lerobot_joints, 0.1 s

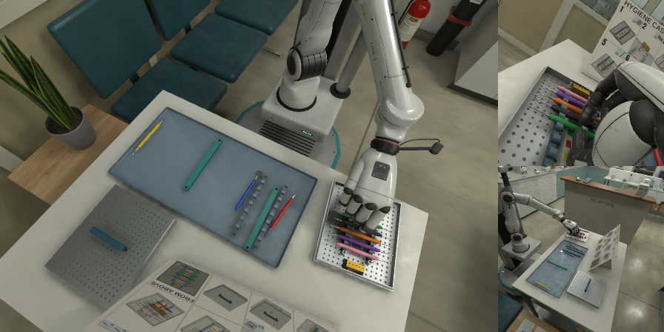R joints -48 -2 124 -87 40 95, 536 345 17, 33 10 -94, 94 2 33, 2, tips 24 50 155, 25 84 157, 9 63 92, -14 60 82, -32 59 75. Torso joints 256. Base. Camera 853 142 682, -43 -18 -88, -45 89 4
{"j1.pos": -47.8, "j2.pos": -1.8, "j3.pos": 123.8, "j4.pos": -86.8, "j5.pos": 40.3, "j6.pos": 95.3, "grip.pos": 1, "thumb_x.pos": 24.1, "thumb_y.pos": 50.3, "thumb_z.pos": 154.6, "index_x.pos": 25.2, "index_y.pos": 84.2, "index_z.pos": 157.0, "middle_x.pos": 9.3, "middle_y.pos": 62.8, "middle_z.pos": 92.4, "ring_x.pos": -14.0, "ring_y.pos": 59.7, "ring_z.pos": 81.6, "little_x.pos": -31.5, "little_y.pos": 58.8, "little_z.pos": 74.5, "t1.pos": 255.7, "forward.pos": 0.0, "left.pos": 0.0, "turn_left.pos": 0.0}

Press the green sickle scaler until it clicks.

{"j1.pos": -47.9, "j2.pos": -1.8, "j3.pos": 123.8, "j4.pos": -86.8, "j5.pos": 40.3, "j6.pos": 95.3, "grip.pos": 1, "thumb_x.pos": 24.1, "thumb_y.pos": 49.7, "thumb_z.pos": 154.6, "index_x.pos": 25.0, "index_y.pos": 84.8, "index_z.pos": 157.0, "middle_x.pos": 9.3, "middle_y.pos": 61.8, "middle_z.pos": 102.3, "ring_x.pos": -14.0, "ring_y.pos": 58.0, "ring_z.pos": 88.3, "little_x.pos": -29.5, "little_y.pos": 54.9, "little_z.pos": 80.5, "t1.pos": 255.7, "forward.pos": -0.1, "left.pos": 0.0, "turn_left.pos": 0.0}
